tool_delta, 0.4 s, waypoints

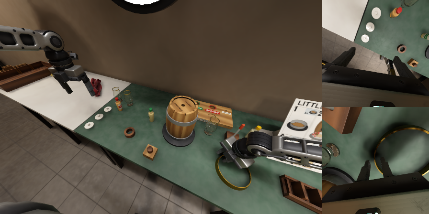R 294 525 210, -10 97 20, 43 23 -87, 30. L -376 296 413, 0 100 0, 99 0 -16, 110. Base. Camera 549, 0 69 72, 100 0 0

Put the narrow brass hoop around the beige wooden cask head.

R500500500500500500470 L500500500 B500500500
